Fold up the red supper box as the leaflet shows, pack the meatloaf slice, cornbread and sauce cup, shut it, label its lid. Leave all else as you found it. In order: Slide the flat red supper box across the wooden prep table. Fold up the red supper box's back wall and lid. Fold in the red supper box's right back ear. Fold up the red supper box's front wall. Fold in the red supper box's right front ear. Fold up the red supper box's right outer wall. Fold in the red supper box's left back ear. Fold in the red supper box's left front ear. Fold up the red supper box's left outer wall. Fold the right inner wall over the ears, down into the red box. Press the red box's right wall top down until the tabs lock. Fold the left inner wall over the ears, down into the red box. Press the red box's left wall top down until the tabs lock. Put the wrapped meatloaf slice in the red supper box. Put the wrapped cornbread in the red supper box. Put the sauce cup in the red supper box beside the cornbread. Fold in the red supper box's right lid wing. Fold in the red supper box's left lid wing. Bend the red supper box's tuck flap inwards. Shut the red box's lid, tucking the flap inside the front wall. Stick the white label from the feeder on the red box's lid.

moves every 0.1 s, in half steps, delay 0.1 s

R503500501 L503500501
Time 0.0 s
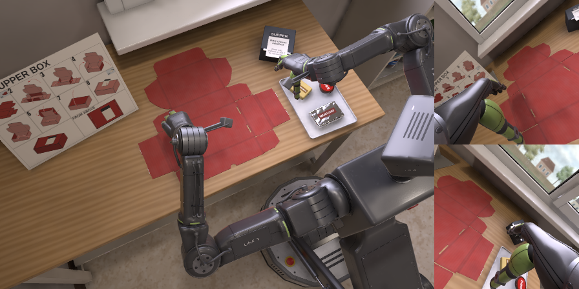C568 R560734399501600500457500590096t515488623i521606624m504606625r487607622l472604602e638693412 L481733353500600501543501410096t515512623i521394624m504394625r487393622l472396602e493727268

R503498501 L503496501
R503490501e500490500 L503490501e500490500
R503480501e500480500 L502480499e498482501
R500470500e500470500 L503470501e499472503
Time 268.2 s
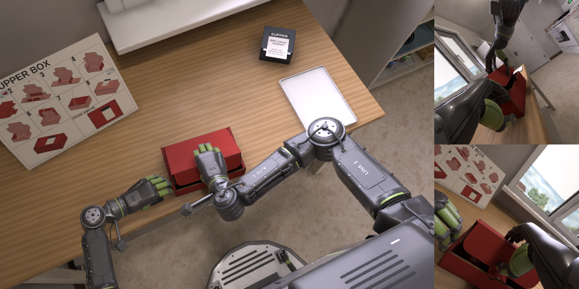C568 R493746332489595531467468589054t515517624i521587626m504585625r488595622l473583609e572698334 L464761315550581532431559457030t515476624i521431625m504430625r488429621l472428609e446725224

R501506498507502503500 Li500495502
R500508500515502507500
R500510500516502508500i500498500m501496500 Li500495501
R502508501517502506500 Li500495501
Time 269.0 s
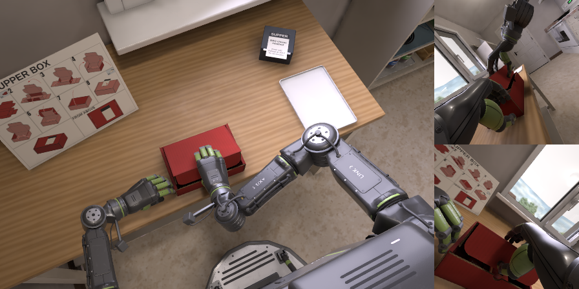C568 R493749332484587546471451582051t514519624i520585626m504584625r488595622l473582609e570701331 L464761315550581531431559457032t515476624i521428626m504430625r488429621l472428609e446725224

R502504496504500502500t503505500
R501502498l500499500 Li501499499
Rm500496500
Ri500498500
Rt502505501i501496500m500497500
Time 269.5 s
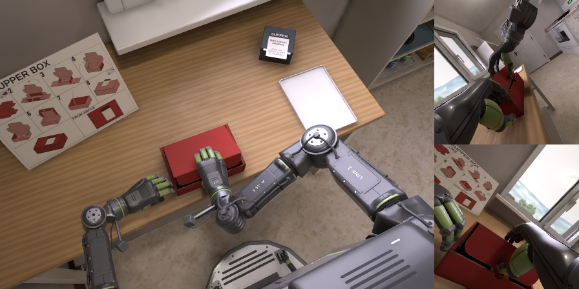C568 R493749332483586547471450581050t515519624i520584626m504584626r488595622l472581609e569702331 L464761315550581531431559457032t515476624i521429625m504430625r488429621l472428609e446725224

Rt502507501i501494500m500496500 Li500500501
Ri501492499m500494499
Ri501492499m500493499 Li500501500
Rm501493498
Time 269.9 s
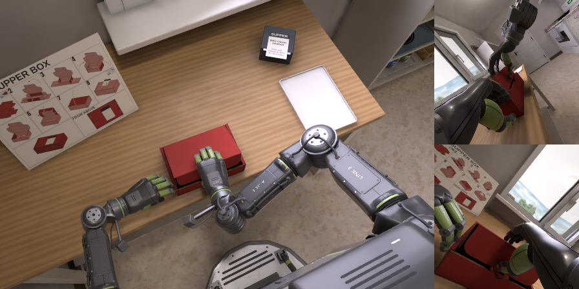C568 R493750332483586547471450581046t515520626i522580625m504581625r488595622l472581609e569702331 L464761315550581531431559457031t515476624i521429626m504430625r488429621l472428609e446725224

Ri500494499
hold
hold
Li500501500
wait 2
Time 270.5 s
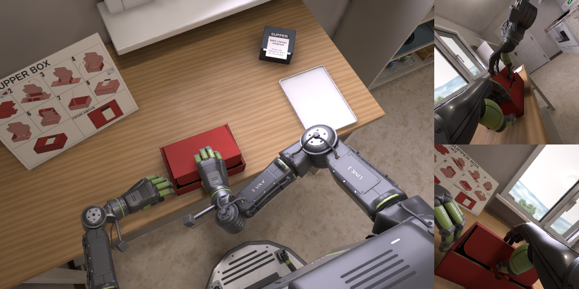C568 R493750332483586547471450581044t515519626i522579625m505579624r488595622l472581609e569702331 L464761315550581531431559457031t515476624i521430625m504430625r488429621l472428609e446725224

R503506499505500503500
R504512497509500504500
R504516495511500505500
R504514497511500505500e491506491
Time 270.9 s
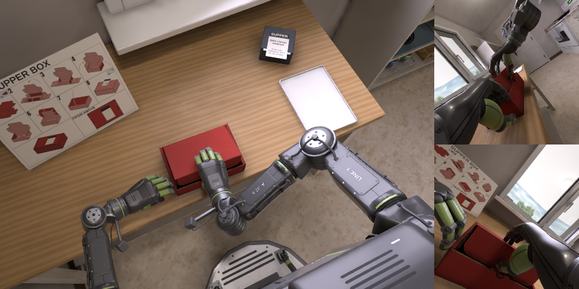C568 R493751332481583552472445579044t515520626i522578625m505579624r488595622l472581609e569704330 L464761315550581531431559457031t515476624i521431625m504430625r488429621l472428609e446725224

R501510498
hold
R503502499
hold
Rt501505500i499503501m499503501
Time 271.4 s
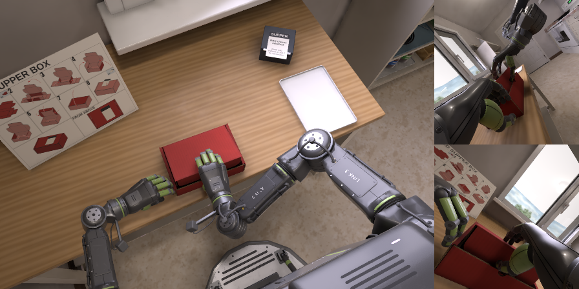C568 R493752332480582554473442577043t516520626i522578624m505578624r488595622l472581609e568704329 L464761315550581531431559457031t515476624i521431625m504430625r488429621l472428609e446725224

R504500497489502495500t500501500i500501500m500501500
R504498495476502491500t500498500r500501500l500501500
R504498497467500489500t500496500i500501500m500501500r500504500l500504500
R504500495466500488500t500495500i500503500m500503500r500506500
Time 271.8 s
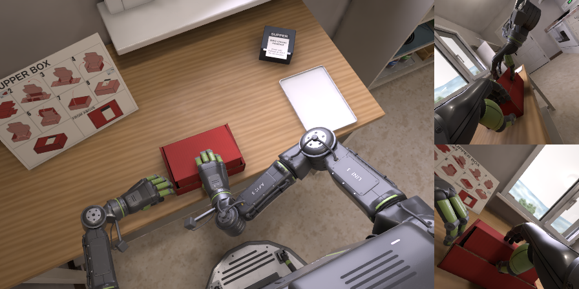C568 R494752331485590541470456585048t516518626i522581625m505581624r488596622l472582609e570703331 L464761315550581531431559457031t515476624i521431625m504430625r488429621l472428609e446725224

R505502494467500489500t500489499i500508500m500508500r500506500l500505500e512488512
R504502495467500489500t500492499i499508500m500509500r500501500l500502500
R501504498469500490500i499507501m499508501r500496500l500502500
R501508498471500491500r500492500
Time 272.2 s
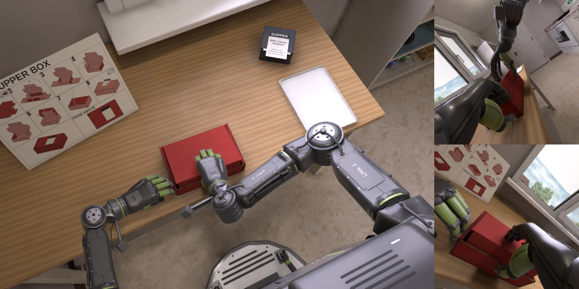C568 R494753329493598519468480593067t515509625i521590625m504591625r488599622l472587609e573701333 L464761315550581531431559457031t515476624i521431625m504430625r488429621l472428609e446725224

R503512499476498491500i499501500r500491500
R504514502481500493500i500498500r500491500
R504516502486500496500i500497500m500499501r500491500
R502516501490500498500i500494500r500494500
